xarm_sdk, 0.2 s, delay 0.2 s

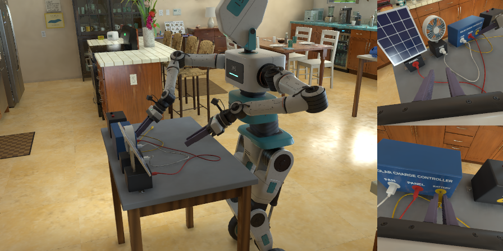R 631 -170 53, 71 0 -71, 0 -100 0, 12. L 470 244 145, 73 -38 -57, -47 -88 0, 33. Base. Camera 897 1615 736, -28 -90 -34, -95 31 -3
right.set_servo_cartesian([630.5, -170.4, 53.0, 180.0, -45.0, 0.0])
right.set_gripper_position(77)
left.set_servo_cartesian([470.3, 244.4, 144.6, -179.7, -55.3, -28.1])
left.set_gripper_position(218)
base.move(0.0, 0.0, 0.0)

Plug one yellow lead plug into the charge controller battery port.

right.set_servo_cartesian([638.9, -169.7, 54.0, 180.1, -45.0, 0.0])
right.set_gripper_position(1)
base.move(0.1, 0.0, 0.0)
